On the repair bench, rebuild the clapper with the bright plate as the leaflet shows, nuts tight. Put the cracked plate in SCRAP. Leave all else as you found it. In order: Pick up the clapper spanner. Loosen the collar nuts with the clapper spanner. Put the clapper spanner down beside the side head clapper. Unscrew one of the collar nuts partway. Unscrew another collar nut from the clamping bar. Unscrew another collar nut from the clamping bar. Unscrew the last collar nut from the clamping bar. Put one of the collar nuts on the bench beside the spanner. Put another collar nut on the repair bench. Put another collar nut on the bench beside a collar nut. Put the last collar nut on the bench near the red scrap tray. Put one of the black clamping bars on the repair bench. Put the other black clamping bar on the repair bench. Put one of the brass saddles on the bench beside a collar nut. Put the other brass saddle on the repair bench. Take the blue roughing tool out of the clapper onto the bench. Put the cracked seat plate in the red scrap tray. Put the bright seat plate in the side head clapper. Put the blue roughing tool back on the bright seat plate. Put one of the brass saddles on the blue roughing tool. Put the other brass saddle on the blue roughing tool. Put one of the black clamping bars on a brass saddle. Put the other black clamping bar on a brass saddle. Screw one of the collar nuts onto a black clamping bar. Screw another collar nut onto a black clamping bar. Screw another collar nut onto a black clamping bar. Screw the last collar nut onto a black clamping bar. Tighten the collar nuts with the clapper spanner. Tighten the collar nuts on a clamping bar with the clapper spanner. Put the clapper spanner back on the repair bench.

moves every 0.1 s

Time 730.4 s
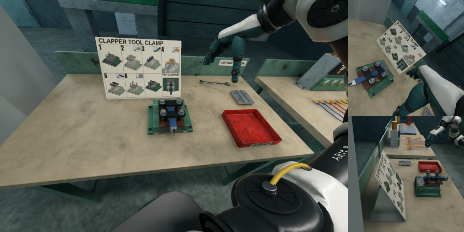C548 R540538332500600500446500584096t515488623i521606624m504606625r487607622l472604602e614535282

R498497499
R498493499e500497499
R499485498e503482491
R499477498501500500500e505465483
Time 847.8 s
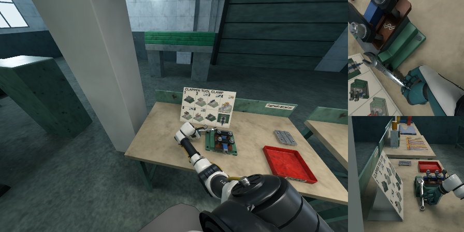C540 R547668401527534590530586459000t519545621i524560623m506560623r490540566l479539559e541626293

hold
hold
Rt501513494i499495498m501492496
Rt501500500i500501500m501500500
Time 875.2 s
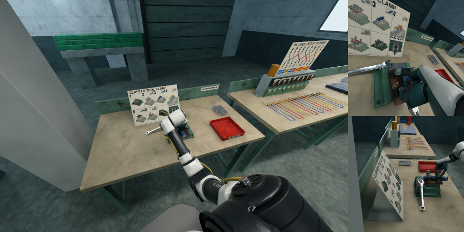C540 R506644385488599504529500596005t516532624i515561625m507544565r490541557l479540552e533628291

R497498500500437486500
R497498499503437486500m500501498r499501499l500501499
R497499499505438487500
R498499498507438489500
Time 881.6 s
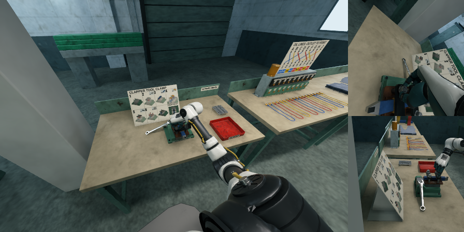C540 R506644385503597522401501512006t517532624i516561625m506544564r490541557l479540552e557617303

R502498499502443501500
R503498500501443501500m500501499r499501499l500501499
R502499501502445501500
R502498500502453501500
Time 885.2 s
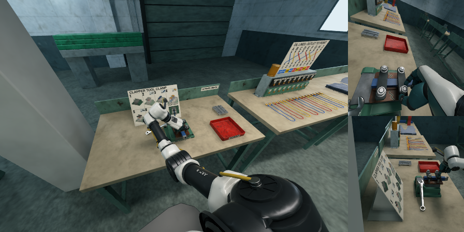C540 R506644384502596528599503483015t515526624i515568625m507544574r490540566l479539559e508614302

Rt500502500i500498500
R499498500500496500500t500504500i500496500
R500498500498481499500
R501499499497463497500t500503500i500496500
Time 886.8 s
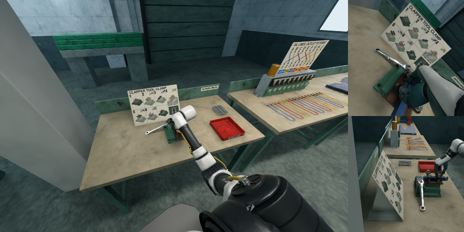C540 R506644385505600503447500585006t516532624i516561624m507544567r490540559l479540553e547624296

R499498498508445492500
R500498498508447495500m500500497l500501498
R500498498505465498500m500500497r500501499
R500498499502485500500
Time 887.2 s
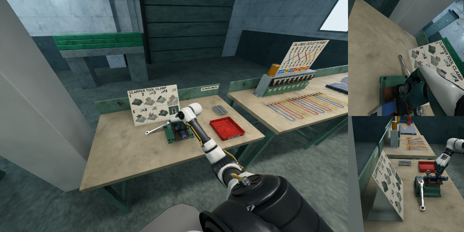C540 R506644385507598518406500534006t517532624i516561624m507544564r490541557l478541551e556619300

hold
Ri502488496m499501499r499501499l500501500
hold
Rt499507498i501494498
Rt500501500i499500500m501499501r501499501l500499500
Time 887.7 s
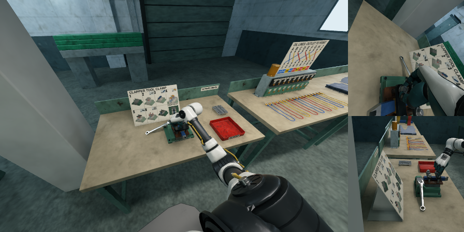C540 R506643385506598519405500532007t517531624i515562625m506545562r490542556l478542551e556619301

Rt500498500i500502500
Rt500496500i500504500
Rt500496500i500504500
hold
Rt499497500i500503500m499499504r499500503l501498502
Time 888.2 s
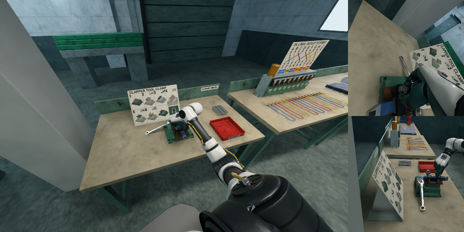C540 R506643385506598519405500532013t517527624i515566625m507544563r491541557l478541551e556619301

Rt499497500i500503500m499500506r500499504l501498505
Rm499501507r500499503l501499505
Rm500500506r500499505
R500495499t499499500m500500502l500500502
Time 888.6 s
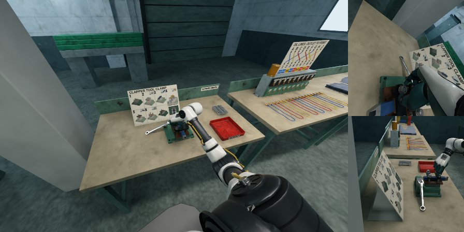C540 R506643385506598519405500532017t516524624i515569625m506544571r490540562l479539556e556619301

R500490499m500500502r500500504l500500502
R500484499500502500500m500500502
R501481499501506501500i500501500l500500502
R503484500501513503500m500500502
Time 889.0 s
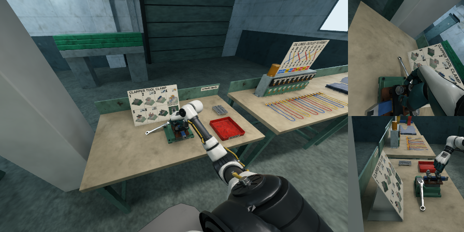C540 R506639385506598518406499535017t515524624i515570625m506543573r490540565l478539558e557618302

R504489500501521505500
R505495500501526506500
R505496500501528506500
R505497500501528506500
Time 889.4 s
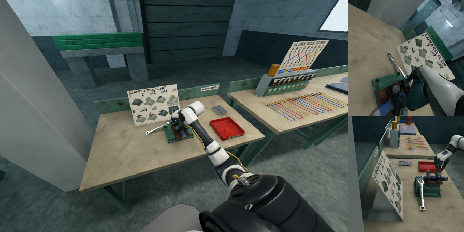C540 R508636385504598518422492563018t515524624i515570625m506543574r490540566l478539559e559620298

R505497501502529506500
R505497501502529506500
R506497501501528505500
R506497500501528506500
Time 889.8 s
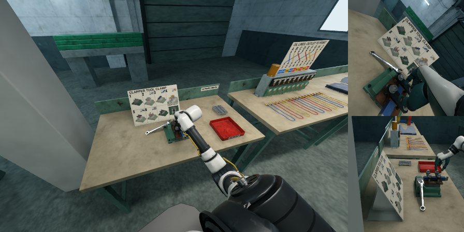C540 R510636386503598518453486587018t515524624i515570625m506543574r490540566l478539559e554625293

R505497501501529506500
R505498500502529506500
R505497501502528505500
R505499500501528505500
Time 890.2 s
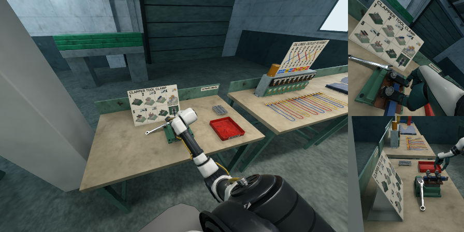C540 R513635387501598519491481598018t515524624i515570625m506543574r490540566l478539559e546628290

R505498501501528506500
R506499501501529506500
R506498501501529506500
R506499500501529506500
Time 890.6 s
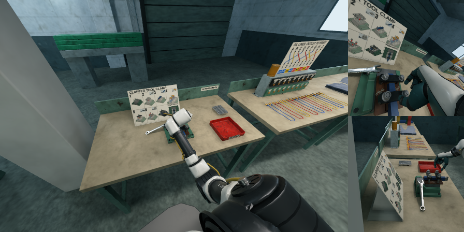C540 R515635388500598519531482593018t515524624i515570625m506543574r490540566l478539559e537629290

R505499500501528505500
R505500500501528505500
R505500501501528506500
R506500501502528506500
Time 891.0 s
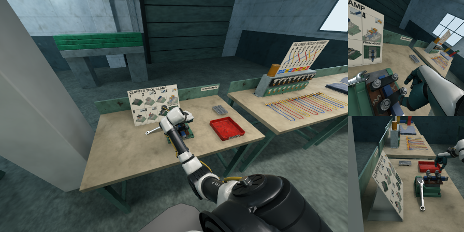C540 R518636388500598521565484574018t515524624i515570625m506543574r490540566l478539559e529627292

R506500500501528506500
R506500500501528506500
R506500500501529506500
R505501500501529506500
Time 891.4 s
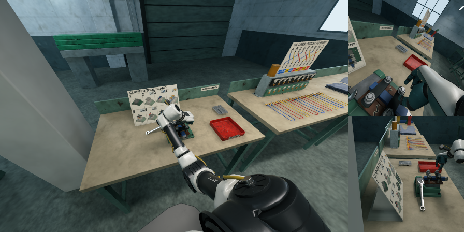C540 R520637389499597522589490544018t515524624i515570625m506543574r490540566l478539559e524623297

R505501500501528506500
R505502500501527506500
R505504500501525505500
R504507500501520504500
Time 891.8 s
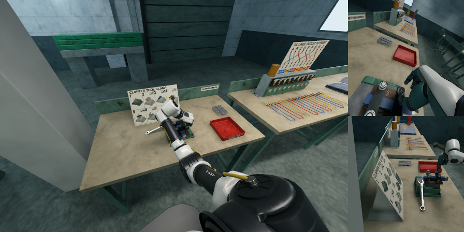C540 R522638389500597524599497513018t515524624i515570625m506543574r490540566l478539559e521618303

R503512499501512502500
R501514498500505501500
R500512498
R499506499
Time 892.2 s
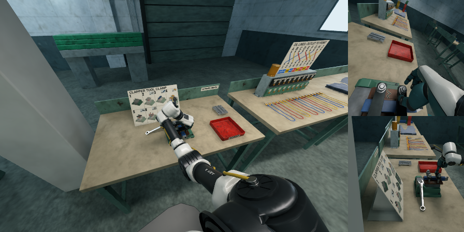C540 R523644390501597524600500497018t515524624i515570625m506543574r490540566l478539559e520617304

R500502499
hold
hold
hold
Rt500504500i500497500
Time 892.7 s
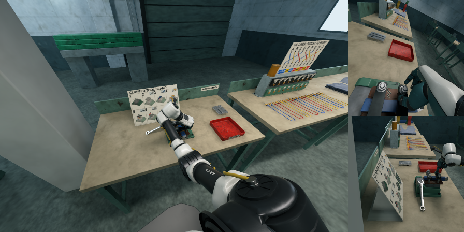C540 R523645390501597524600500498018t515524624i515570625m506543574r490540566l478539559e521617304

hold
Rt500504500
Rt500503500i500497500
Rt500503500
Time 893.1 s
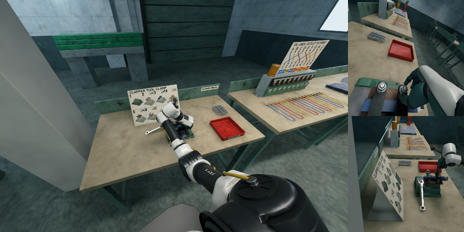C540 R523645390501597524600500498011t515529624i516567625m506543574r490540566l478539559e521617304

Rt500503500
Rt500503500i500497500
Rt499503500
Rt500503500i500497500
Rt500498500i500497500
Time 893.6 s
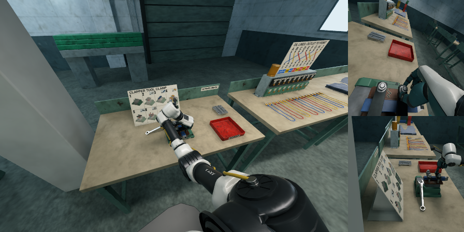C540 R523645390501597524600500498007t515531624i516564625m506543574r490540566l478539559e521617304

Ri500499500
Rt500506499i500496499m500500499
Rt501513497i501491497m500500497r500500497l501500498
Rt501517495i502487495
R500498499500488500500t501515495m500500497r500500497l501501497
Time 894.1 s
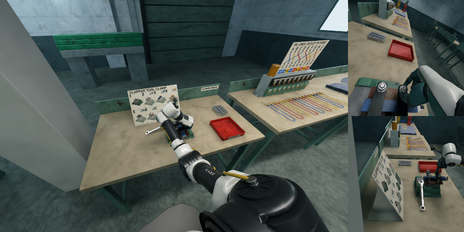C540 R523645390501597524600500498005t515533624i516562625m506544572r491540563l479539558e521617304

R502498499500467501500i502486496m500500497r500500497
R503497499500449500500m500500497l500500498
R503497500499441499500m500500497r500500497l500500498
R502497501497440497500m500500497l500500498
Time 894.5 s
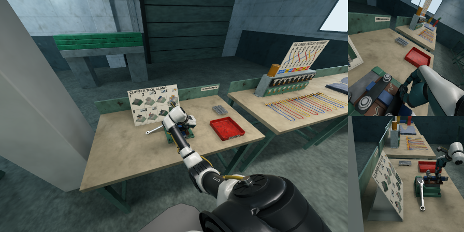C540 R524645390488597519586500552005t515533624i516562625m507544568r491540560l479540555e534625296

R501497502496439495500m500500497r499500497l500501498
R499497502496439492500
R498497501496439490500t501516495i502488496m500500497r500501498l500501498
R497497501498439488500
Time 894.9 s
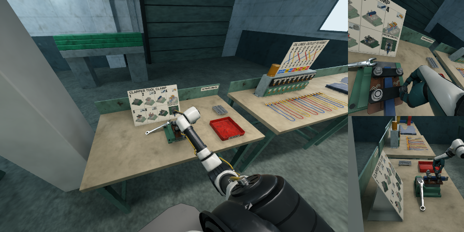C540 R523644390489599503520500598005t516533624i516561625m507544565r490540558l478541553e553624295

R497497500501439487500
R497497499504441487500m500501499r499501499l500501499
R498497498506442488500
R498498498508443490500
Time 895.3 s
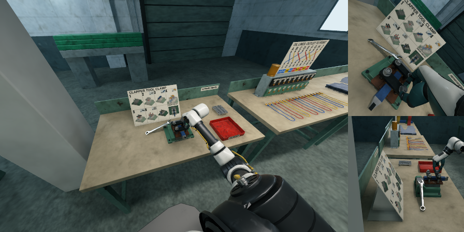C540 R523644390506600504443500582005t516533624i516562625m507545563r490542556l478542551e565617298

R499498497509445493500t499515495r500502499
R500498497508446496500
R501498498507447498500
R501498499505448499500
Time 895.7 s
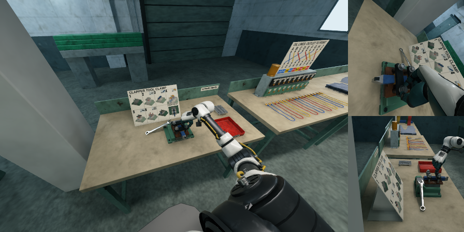C540 R523644390505598520403500523005t516533624i516562625m507545563r490543556l478542551e571610303

R502498500503447500500
R502498500502446500500
R501497500502446501500
R500497500503449500500
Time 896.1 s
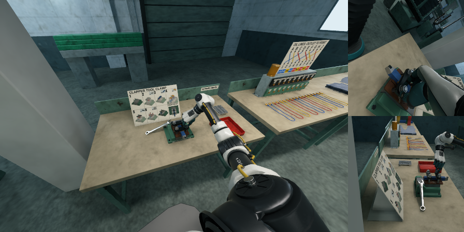C540 R523644390489597523411501454005t516534624i515563625m507545563r490543556l478542551e559603316

R500497499503457500500i502485495
R499497498502474500500
hold
hold
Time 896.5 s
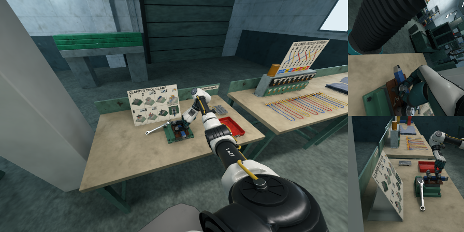C540 R523644390480596520436502423005t517534624i515563625m507545563r490543556l478542551e548596323

hold
R498497498497503499500t499508498i502491498
R498497499496508499500t500501500i500498500
R498498499497519499500t500498500i500502500
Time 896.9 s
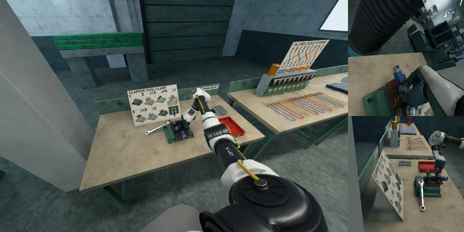C540 R523644390481597517433501426006t517533624i516563625m507545563r490543556l478542551e546595323

R499498498499530499500t500497500i500504500
R500498496500536500500t500497500i500504500
R500498496500541500500
R499499497499548500500t500497500i500501500m500499503r500499502l500499501
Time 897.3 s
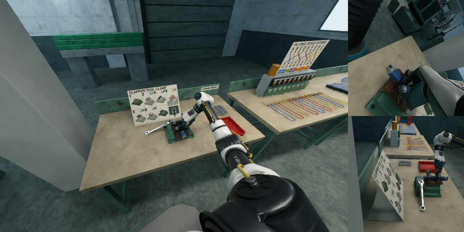C540 R523644390492597523407501463011t517529624i515567625m507545563r490543556l478542551e562604314

R497498498498552501500t499497500m500499506r500496503l501498505
R496498499497552502500m500500506r500499505l500499503
R497498500495552502500t499498500m499500506r500499504l501498505
R498499501493552503500t499499500m500500502r500500506l501499504
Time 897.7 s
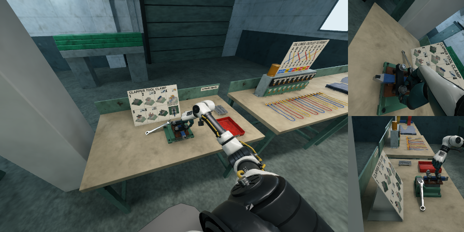C540 R523644390506598518405500531014t516527624i516567625m507544570r490541560l478540555e571610303

R499499502493553505500m500500502
R500499502493555507500i499500500m500500502r500500504l500500502
R501499501493557509500
R502499500494559512500m500500502l500500501
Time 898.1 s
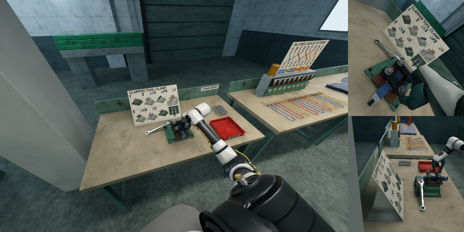C540 R523644390504600503450499587014t515526624i515568625m506543572r490540566l478539559e565618298

R503499500496561514500m500500502
R503499499499562513500
R502499497502562512500
R500500496504562509500
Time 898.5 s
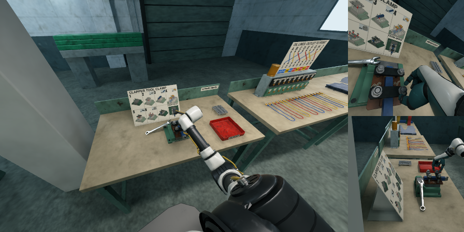C540 R523644390486599504529500596014t515526624i515568625m507543574r490540566l478539559e553624294

R499500496505563507500
R498500497504562504500
R497499497503562502500
R497499498501561500500
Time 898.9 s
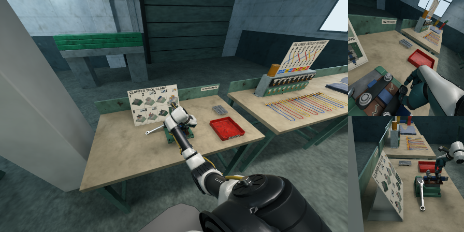C540 R523644390489597522591501542014t515526624i515568625m507543574r490540566l478539559e531624297

R496498498499561499500
R497497498499548499500
R498496497499526499500
R501498497499508499500
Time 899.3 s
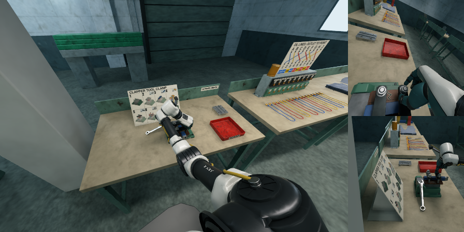C540 R523644390504597524598501482014t515526624i515568625m507543574r490540566l478539559e518613307

hold
hold
Rt500505500i501495500
hold
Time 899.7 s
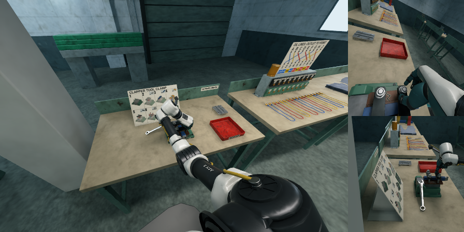C540 R523644390505597523598500479013t515527624i515567626m507543574r490540566l478539559e518613308

Rt500505500i501495500
Rt500504500i500495500
Rt500504500i500499500
Rt500504498i500494498
Rt501510496i502489496m500500497r500500497l500500498
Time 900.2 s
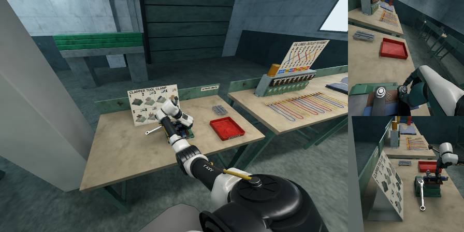C540 R523644390505597523598500480007t515531625i516562626m507543574r490540566l478539559e518613308

Rt501515495i502484495l501500497
R499498498501496500500m500500497r500500497
R500498499501478500500i502486495m500500497r500500497l501501497
R501498499500458501500m500500497r500500497
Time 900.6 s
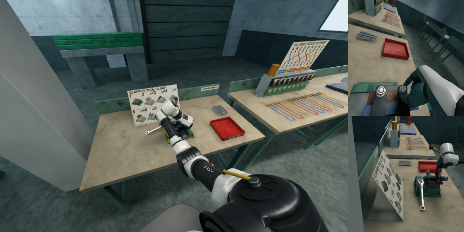C540 R523644390503597524599500489005t515533624i515561625m507544570r490540562l479540556e519615305

R503498499499444500500i503485495m500500497r500500497l500500498
R503498500499440500500m500500497r500500497l500500498
R502498501498438498500
R501498502496437496500m500500497r500501497l500501498
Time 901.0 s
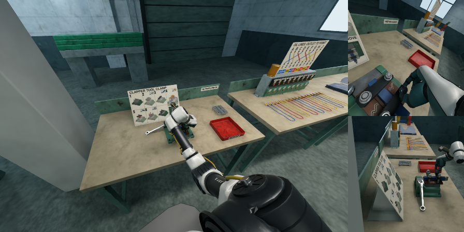C540 R524644390486598517578500562005t516532624i516561625m507544567r490540559l479540553e537626295

R499498502495436492500
R498498502496437490500m500500497l500501498
R497498501498439488500
R497498500500440487500m500501498r499501499l500501499
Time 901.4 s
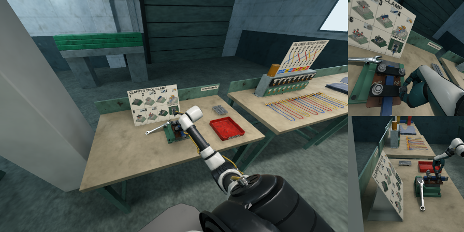C540 R523644390492600501504499600005t516532624i517561625m507544563r490541557l478541551e556623296

R497498499503441487500
R498498498505441488500
R499498497507443490500
R499498497508446492500
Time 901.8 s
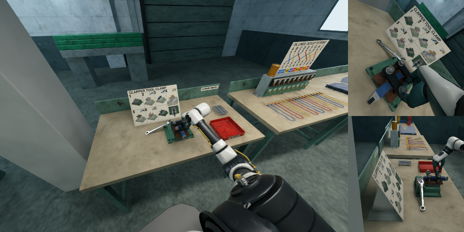C540 R523644390507599508432500573006t516532624i517561625m507545562r490542556l478542551e568616299

R500498497508447495500
R501499498507448497500
R502498498506448499500
R502498499504448500500
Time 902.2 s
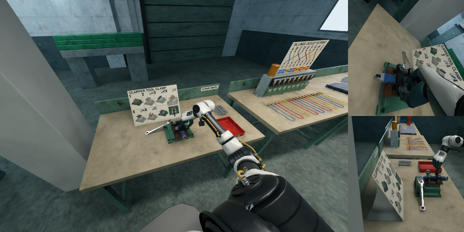C540 R523644390502597522401500511006t516532624i517561625m507545562r490542556l478542551e571609305

R503498500502448500500
R502499500502448500500
R502499500503449500500
R501498500504452500500
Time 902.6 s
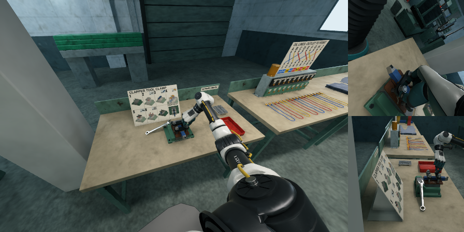C540 R523644390486596523417501445005t517533624i516562626m507545562r490542556l478542551e557602318

R500498499502468499500
R500498498501485499500
R500498498
hold
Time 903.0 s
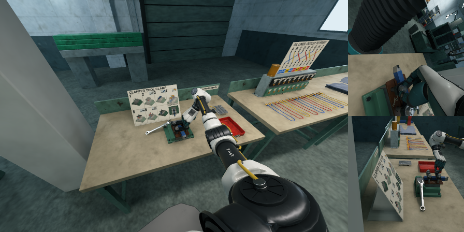C540 R523644390479596520436503423005t518533624i516562626m507545562r490542556l478542551e548596323

hold
R499498499497503499500t499507498i501492498
R499498499495508498500t500501500i500500501
R499498499496519499500t500498500i500502500
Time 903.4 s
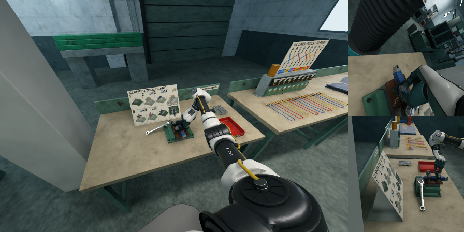C540 R523644390480596519434501424006t518533624i516562626m507545562r490542556l478542551e547595324

R499499498498530499500t500496500i500504499
R500499497500536500500t499494500i500505499m500499503r500499502l500499501
R499498496500542500500t498495500i499504499m500499507r501497503l501497503
R498498497499548500500i499502500m500498507r500499506l500499504
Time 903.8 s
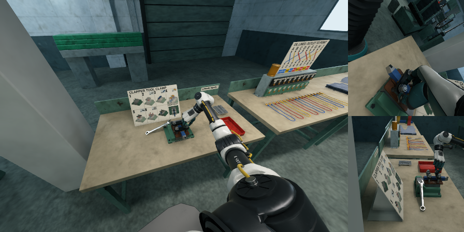C540 R523644390492597523407501463014t517527624i516568625m507544566r490540558l478541552e561604314

R496498497498552501500i499500500m499500506r500500504l500499503
R496498499497552501500m499500505r500499503l500501504
R496498500495551502500m500500502r500500502l501499504
R498498501494552503500t499500500m500500502r500500502l501499504
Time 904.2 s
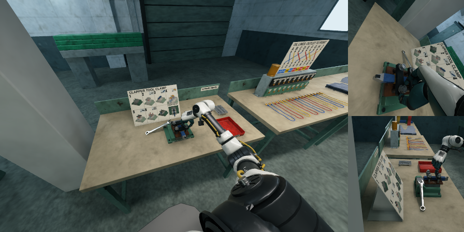C540 R523644390506598518405500531015t516526624i515569625m506543572r490539563l478540557e571610303

R499498501493553505500m500501502r500500502
R500498501492556508500r500500502
R501499501493557510500
R501499500494560512500r500501501
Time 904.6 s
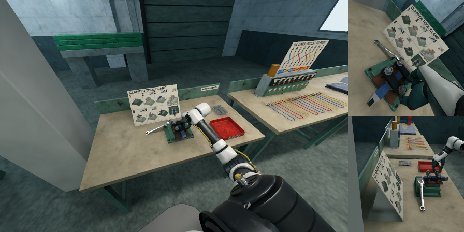C540 R523644390505600504442499581015t515526624i515568625m506544574r490539565l479539559e566617298

R502499499496561513500
R502499499499562513500
R502500498502562512500
R500500496504562510500
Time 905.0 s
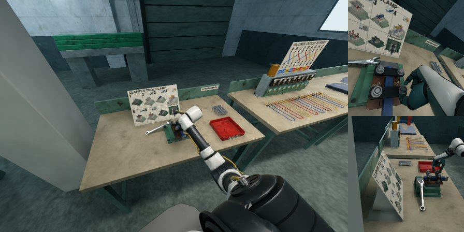C540 R523644390486599504530500596015t515526624i515568625m506544574r490540566l479539560e552624295

R499499496505563507500
R498500496504562504500
R497499497503562501500
R496499497501561500500
